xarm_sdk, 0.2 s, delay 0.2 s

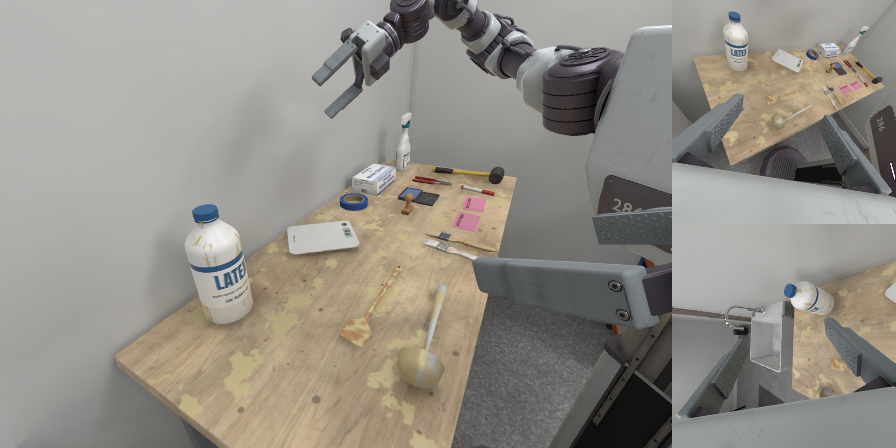R 415 -451 469, 80 15 -58, -33 -70 -64, 104. L 369 56 424, 7 -85 -52, -99 -12 7, 104. Camera 561 192 548, -21 -85 -49, -97 25 -2
right.set_servo_cartesian([415.2, -451.0, 469.3, -132.6, -30.3, -54.3])
right.set_gripper_position(850)
left.set_servo_cartesian([369.2, 56.1, 423.8, 172.2, -58.6, -76.4])
left.set_gripper_position(850)

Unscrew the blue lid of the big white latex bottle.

right.set_servo_cartesian([506.7, -436.6, 385.2, -134.1, -18.0, -53.0])
left.set_servo_cartesian([369.4, 55.9, 423.7, 172.3, -58.7, -76.5])
